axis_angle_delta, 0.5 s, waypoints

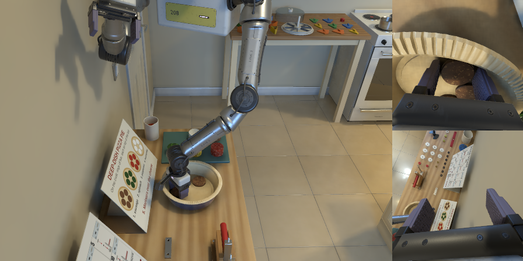R 609 22 727, 64 31 -70, 69 -63 35, 94. L 430 97 25, 0 0 -100, -50 -86 0, 60. Base. Camera 1296 525 1044, -74 -30 -60, -39 92 1

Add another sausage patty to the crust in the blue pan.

right position: 0.1 0.1 0.0
left position: -0.1 0.1 1.4; rotation: 0.13 -0.17 0.98 0.6; gripper: 6.2
base: 0.0 0.0 0.0
